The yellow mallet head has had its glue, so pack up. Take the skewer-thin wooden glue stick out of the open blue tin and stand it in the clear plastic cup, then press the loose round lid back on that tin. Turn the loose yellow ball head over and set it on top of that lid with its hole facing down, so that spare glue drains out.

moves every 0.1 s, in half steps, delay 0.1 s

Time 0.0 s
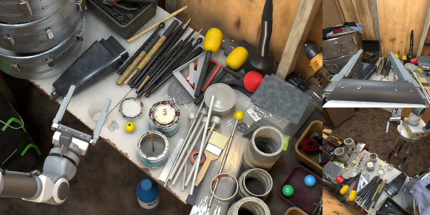C564 R449791400528507596593524471080e391715317

hold
R500502500
R501510504497500503500
R502526509489498506500
R503544513483498511500
R504560515477498516500e518508500
R506574516471500519500e526510497
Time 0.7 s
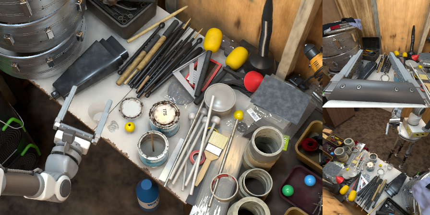C564 R449798402526517595592527470080e393716318

R509584514466500518500e530512498
R509592511461502519500e530514501
R514596504459506519500e534516500
R517592496457508517500e534516497
R524584488456510516500e537518495
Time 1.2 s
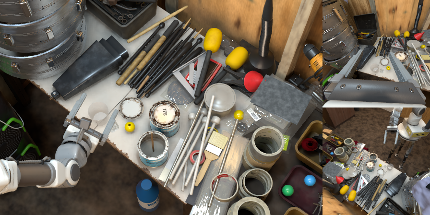C564 R452820404523549584586530459080e402719317

R532574482458514512500e536518493
R538562476460518508500e536520491
R544550471463520505500e535520489
R550536469466522500500
R550522469469522497500
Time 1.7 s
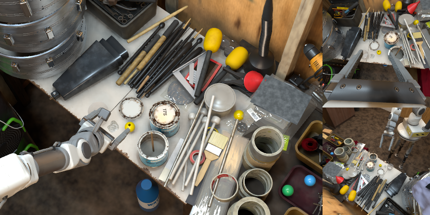C564 R461836399528576559576519438080e410724315

R548512470473522496500e533518483
R547504469479522497500e526516484
R539498475485520494500e516512492
R533496480488516495500e512510493
R526496484492512496500e509506495
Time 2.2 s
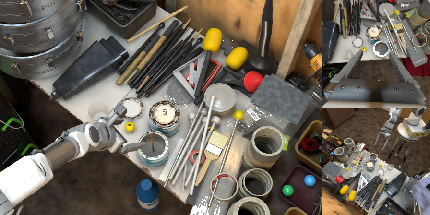C564 R473838392540584537564503423080e417728312

R514496491496506498500e506504498
Re502500499
hold
hold
R507510505499500498460
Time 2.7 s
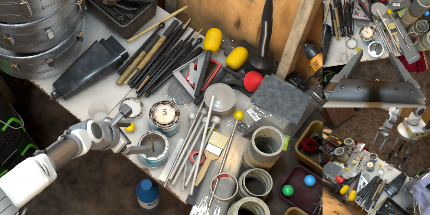C564 R475837390543584533561500421080e417729311

R515522508499500498460
R526540515500502500460
R535550520500502500473
R535554523
R529548520
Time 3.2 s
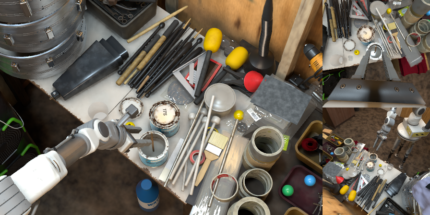C564 R481846393543584532560500420030e425736317

R523538515502500499500
R515528511e520526509
R509516508
R504506502
R501502502
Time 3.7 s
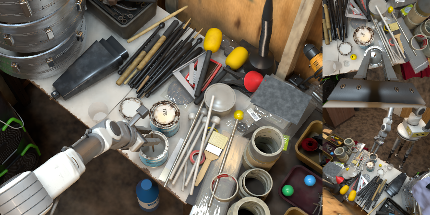C564 R486853397543584533560500420030e429742320

hold
hold
R500500500500500500470
hold
hold
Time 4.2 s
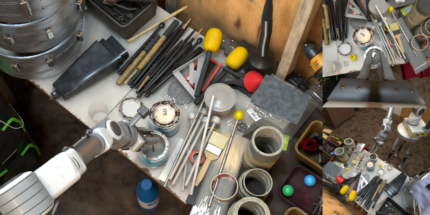C564 R486854397544584533560500420007e429742320

hold
hold
hold
R500486500
R500468500
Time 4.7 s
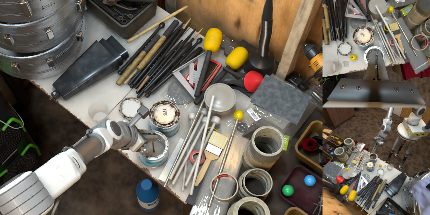C564 R486853397544584533560500420004e429742320

R500442500
R498424501
R489418509500498500500
R476428518500494500500
R453452534499490498500
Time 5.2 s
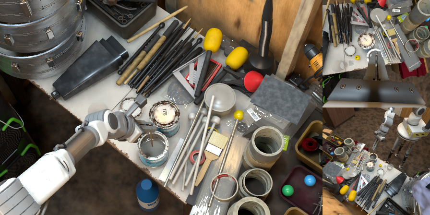C564 R483836398543584533561500421004e424735314

R432476546496486498500
R418496558495482497500
R412502563495480497500
R410504564496482495500
R409504563497482497500
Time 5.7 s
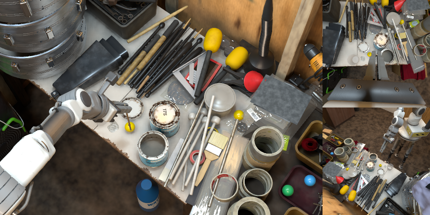C564 R464833412541584536572495431004e417731322

R409504563497480497500
R411506561496480498500
R420508557496484498500
R433510548497486497500
R456512531497490497500
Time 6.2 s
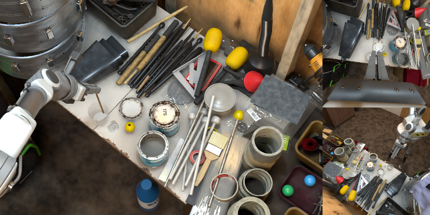C564 R443835427537584540581491443004e413732333

R474512516
R491508508500498500500
hold
hold
hold
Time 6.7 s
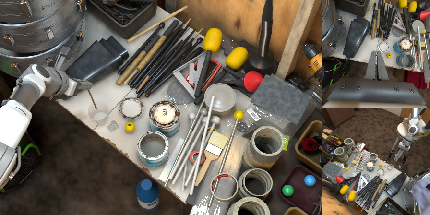C564 R440836430537584540583490445004e413732335

hold
R500508500
R498520501
R495538504
R492550506
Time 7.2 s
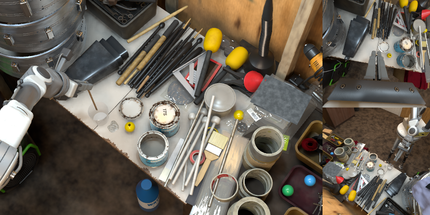C564 R439840430537584540583490445004e414734337

R491556508e517530527
R491556508
R492546506
R494532505500498500500
R495518504
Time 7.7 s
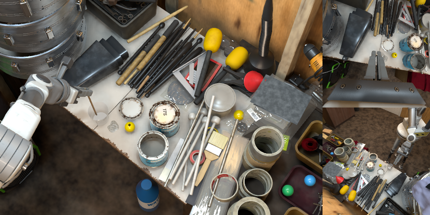C564 R437852432536584540583490445004e417741343

R497510503
hold
hold
R500500500
hold
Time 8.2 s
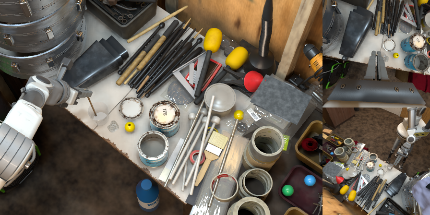C564 R437854432536584541583490446004e417742344

hold
R500500500500500500536
hold
hold
hold
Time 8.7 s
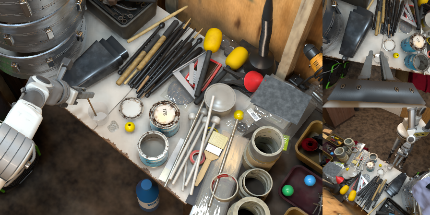C564 R437854432536584541583490446034e417742344

hold
hold
R497494497
R495484494
R490468488
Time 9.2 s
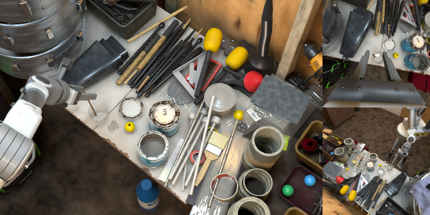C564 R436852431536584541583490446040e417740343

R485452482
R493448482500502500500
R512456490503504503500
R542480504504508505500
R571506516505510506500
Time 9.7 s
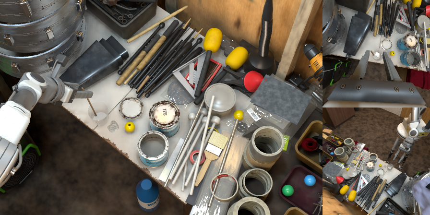C564 R438842429536584541582492443040e414734337

R586534525505510506540
R586554525507508505500
R576572523505506503500
R569584520504504502500
R564590520
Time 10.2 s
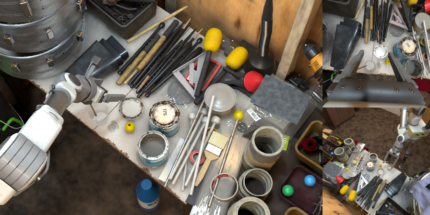C564 R458857434535584542578498437080e426750342

R561588520503502500500
R555586516503502500500
R543580511503502500500
R525564508
R512546505
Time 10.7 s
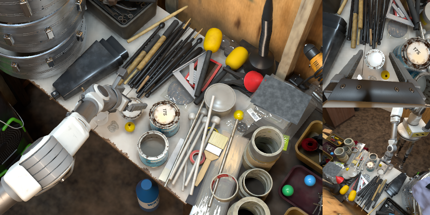C564 R470877438535583542577500437080e433768348

R504526502
R500512500
hold
hold
hold
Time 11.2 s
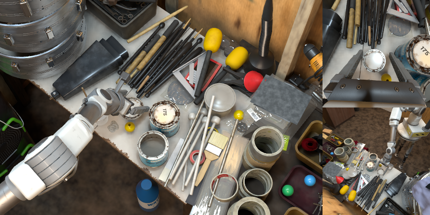C564 R470881438535583543577500436080e433770349

R500506500
R498512501
R497520503
R493522501
R492520496
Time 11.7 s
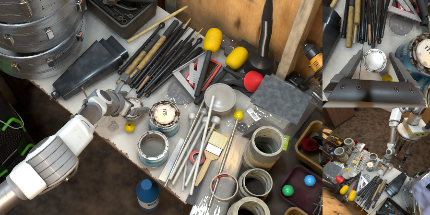C564 R470884438536583543577500436080e433773350

R492514494
R495510494
R496506495
hold
hold
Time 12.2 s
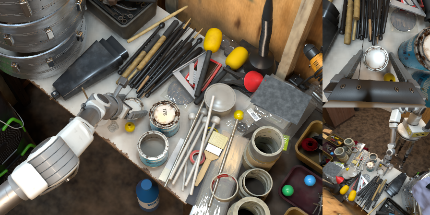C564 R468887437536583543577500436080e434774350

hold
R500500500500500500494
hold
R500500500500500500492
hold
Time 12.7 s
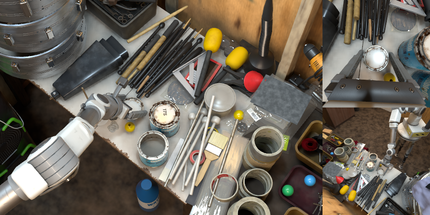C564 R468887437536583543577500436078e434774350

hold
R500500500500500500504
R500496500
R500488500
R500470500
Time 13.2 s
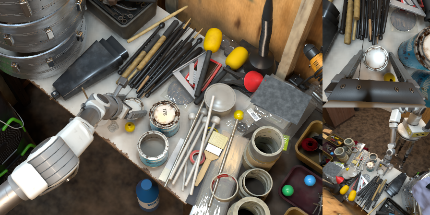C564 R468886437536583543577500436078e434773350

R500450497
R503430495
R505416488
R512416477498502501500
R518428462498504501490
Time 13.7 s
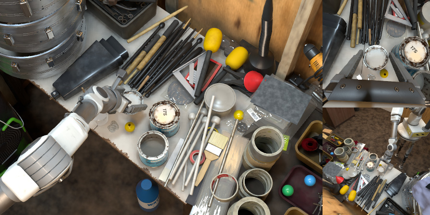C564 R469868435536583542577500436079e431760344

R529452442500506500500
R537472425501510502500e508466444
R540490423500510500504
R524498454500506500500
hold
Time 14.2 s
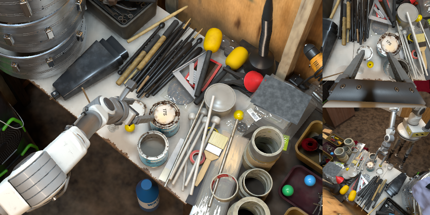C564 R477861419538583540573500431069e432752333

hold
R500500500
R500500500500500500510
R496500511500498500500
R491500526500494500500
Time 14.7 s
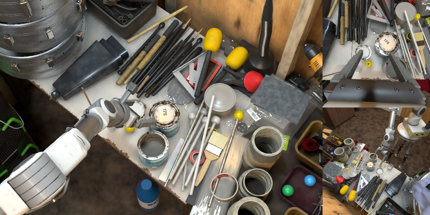C564 R477861420538583540573500431080e432752333

R481502552500490500500
R472504576500484500500
R472518578500484500500
R477538566500486500500
R489562540500490500500
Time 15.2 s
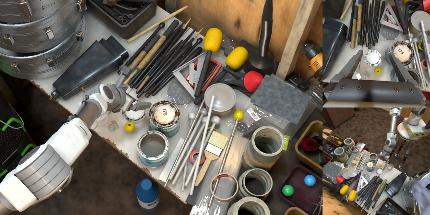C564 R471865436533584544580500440080e433761341

R500580516
R507576499
R507558496
R505534496
R503514497
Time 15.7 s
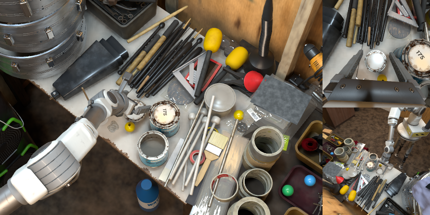C564 R472881437532583545581500442080e435771347

hold
hold
R500506500
R499512498
R497518497
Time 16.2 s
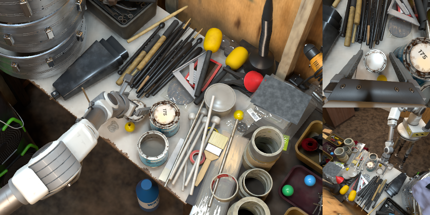C564 R472882437532583545581500442080e435772347

R498520494
R496518493
R494514492
R494510492
hold
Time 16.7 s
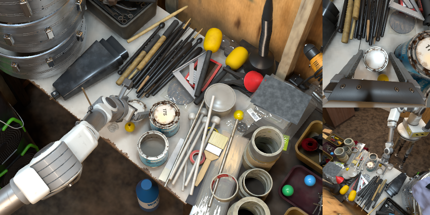C564 R471886435532583545581500442080e435774347

R500502497
hold
hold
R500500500500500500494
hold
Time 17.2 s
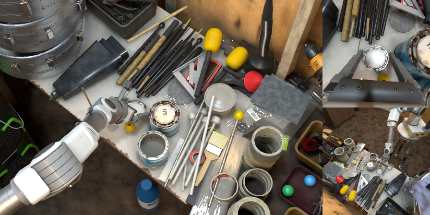C564 R471887435532583545581500442079e436774347

hold
R500500500500500500492
hold
hold
R500496500500500500504
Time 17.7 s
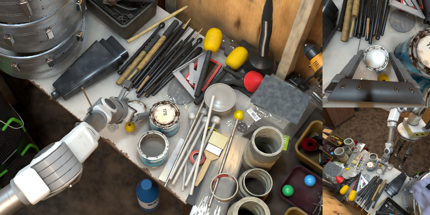C564 R471887435532583545581500442078e436774347

R500488500
R500470500
R500450500
R500430500
R499416498
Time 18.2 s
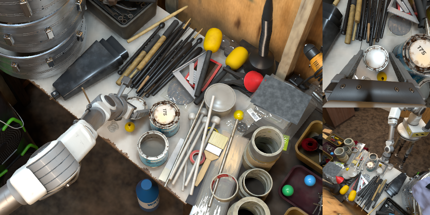C564 R471877435532583545581500442078e434767345

R504416489500502500500
R511426473500506500500
R523450450500510500500
R534474428500514500500
R541492411498516501500
